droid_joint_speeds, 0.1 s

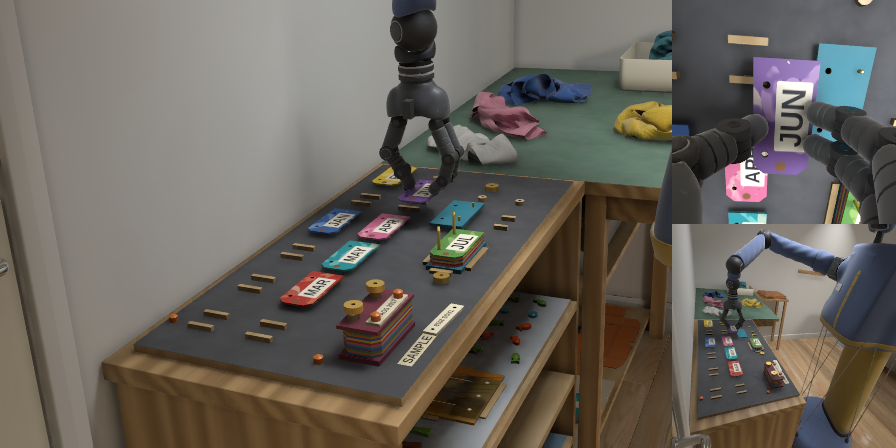R joints 105 38 -120 110 -68 5 -33, 713 -217 84, -2 -1 -100, -98 -21 2, 30, tips 0 -25 176, 15 28 178, -15 28 178. Torso joints 704. Base. Camera -188 1099 617, 60 -72 -36, -78 -62 -6

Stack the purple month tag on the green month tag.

[0.04, -0.10, 0.12, 0.42, -0.06, -0.06, 0.51, 0.90, 0.000, 0.000, 0.000, 0.000, 0.000, 0.000, 0.000, 0.000, 0.000, -0.005, 0.000, 0.000, 0.00]
